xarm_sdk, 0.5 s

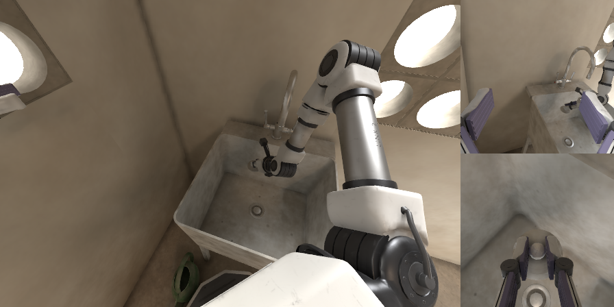R 512 -354 839, 70 -3 -71, -5 -100 0, 19. L 586 201 1280, 38 -92 -7, -91 -38 15, 96. Camera 126 -35 1457, 59 -29 -75, -44 -90 0
right.set_servo_cartesian([511.9, -354.5, 839.5, -179.7, -44.7, -2.9])
right.set_gripper_position(171)
left.set_servo_cartesian([585.8, 201.3, 1280.4, 115.1, -80.5, -2.6])
left.set_gripper_position(850)

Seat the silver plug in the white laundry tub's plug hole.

right.set_servo_cartesian([471.0, -387.6, 706.0, -179.8, -45.7, 25.1])
right.set_gripper_position(0)
left.set_servo_cartesian([585.6, 200.7, 1280.5, 115.1, -80.5, -2.6])
